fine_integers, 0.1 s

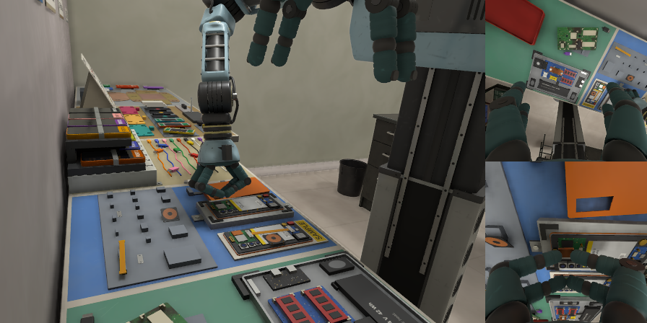R 274 -292 35, 8 25 -96, -95 30 0, 9, tips 19 -12 109, 19 13 109, -19 8 106, -19 -7 106. L 449 22 350, 0 0 -100, 0 -100 0, 112, tips 19 66 131, 19 -66 131, -19 -66 131, -19 66 131. Base. Camera 726 201 356, -68 -66 -32, -71 70 7
27436,-29233,3498,-17248,23540,2311,908,1857,-1240,10908,1857,1288,10924,-1857,753,10609,-1857,-731,10599,44850,2233,35013,-31394,-4,8,11170,1857,6612,13103,1857,-6611,13103,-1857,-6610,13103,-1857,6616,13100,0,0,0

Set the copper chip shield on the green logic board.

27364,-29159,2795,-17009,23698,2282,0,1857,-825,10706,1857,611,10515,-1857,698,10572,-1857,-676,10562,44877,2199,35002,-31398,-7,-6,11170,1857,6612,13103,1857,-6611,13103,-1857,-6610,13103,-1857,6616,13100,-26,-7,-1
